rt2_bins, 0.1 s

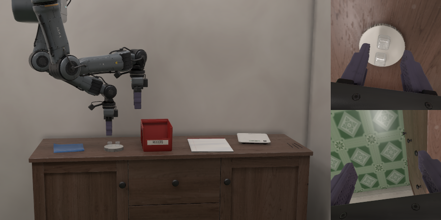R 391 33 1075, 0 0 -100, 0 100 0, 94. L 257 321 892, 0 0 -100, 0 100 0, 48. Base. Camera 319 -1968 1380, 10 98 -16, 100 -10 0

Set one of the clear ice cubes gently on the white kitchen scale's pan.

0 128 128 128 128 128 128 0 128 127 121 128 128 128 124 128 128 128
